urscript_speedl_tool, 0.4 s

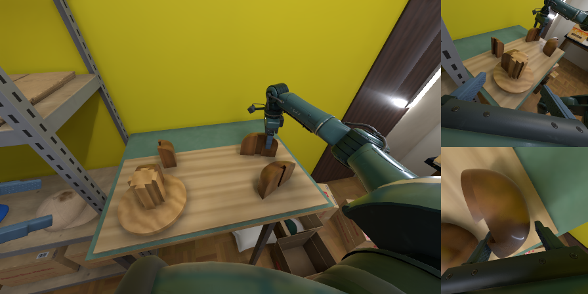R 205 435 557, 2 100 -1, 17 1 99, 79. L -359 288 171, 59 50 64, 74 -1 -67, 110. Base. Head -22 40. Camera 517, 0 65 76, 100 0 0

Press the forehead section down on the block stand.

speedl(in_tool([-0.002, 0.000, 0.009, -0.01, 0.00, -0.02]), a=5) # right
rq_move(71) # right
speedl(in_tool([0.000, 0.000, 0.000, 0.00, 0.00, 0.00]), a=5) # left
rq_move(0) # left
set_base([0.000, 0.000, 0.000])
set_head([0.00, 0.00])
